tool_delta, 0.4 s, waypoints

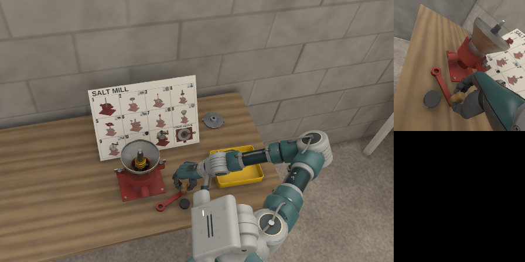R 84 1342 730, -3 100 -4, -95 -2 32, 19, tips 15 28 124, 24 62 125, 6 63 125, -10 43 56, -22 42 51. Base. Camera 2153, 8 80 60, 100 -10 0

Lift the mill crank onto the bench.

R499499503500500500510t500494500i500509500m500507500r500499501l501499501 B500500500
